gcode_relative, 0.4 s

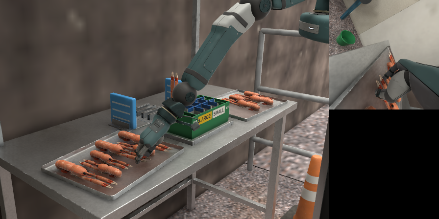R 694 332 26, 38 -23 -90, 52 86 0, 14, tips 16 28 124, 15 68 125, 7 44 65. Base. Camera 569 1335 522, 5 -95 -32, -100 -6 0

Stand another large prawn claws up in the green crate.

G91 G1 X7.3 Y-4.2 Z59.7 A-1.0 B-1.2 C0.5 S0.0
M100 (middle) 0.0 1.1 -1.9
